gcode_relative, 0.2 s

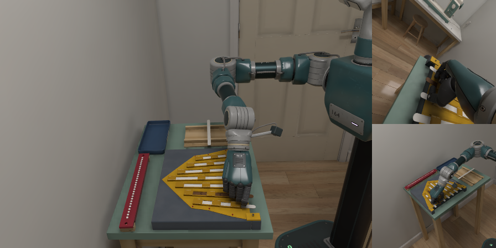R 503 87 880, 0 0 -100, 47 88 0, 12, tips 17 28 106, 18 65 107, 6 43 74, -10 40 66, -21 39 59. Base. Camera 813 617 1472, -25 -83 -49, -94 33 -7

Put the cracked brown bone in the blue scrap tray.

G91 G1 X0.0 Y0.0 Z0.0 A0.0 B0.0 C0.0 S4.9
M100 (thumb) 0.0 3.0 0.0
M100 (index) 0.0 -2.0 0.0
